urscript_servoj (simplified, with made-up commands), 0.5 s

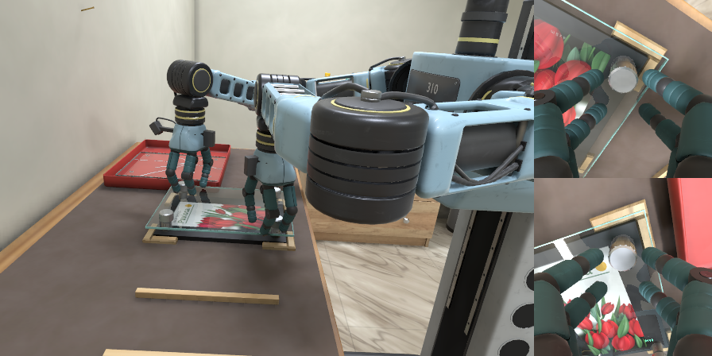R joints 74 18 -66 74 69 -103 158, 548 -88 816, 1 0 -100, -31 -95 0, 33, tips 18 -25 131, 19 24 131, -19 24 131, -19 -24 131. L joints 88 32 -89 116 -92 91 -159, 383 58 814, 0 0 -100, -45 89 0, 33, tips 19 25 131, 19 -25 131, -19 -24 131, -19 24 131. Torso joints 554. Base. Camera 410 653 1118, -3 -94 -35, -100 1 7
right: servoj([1.2912, 0.3217, -1.1524, 1.2888, 1.2089, -1.7943, 2.7532])
right: rq_move(180)
right: set_thumb([0.018, -0.025, 0.131])
right: set_index([0.019, 0.024, 0.131])
right: set_middle([-0.019, 0.024, 0.131])
right: set_ring([-0.019, -0.024, 0.131])
left: servoj([1.5273, 0.5543, -1.5477, 2.0170, -1.6109, 1.5890, -2.7831])
left: rq_move(179)
left: set_thumb([0.019, 0.025, 0.131])
left: set_index([0.019, -0.025, 0.131])
left: set_middle([-0.019, -0.024, 0.131])
left: set_ring([-0.019, 0.024, 0.131])
set_torso([0.554])
set_base([0.000, 0.000, 0.0000])

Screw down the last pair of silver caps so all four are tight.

right: servoj([1.3150, 0.3717, -1.2051, 1.3033, 1.2565, -1.7618, 1.9021])
right: rq_move(181)
right: set_ring([-0.019, -0.025, 0.131])
left: servoj([1.5039, 0.6011, -1.5427, 2.0865, -1.6345, 1.5900, -1.9259])
left: rq_move(180)
set_torso([0.558])
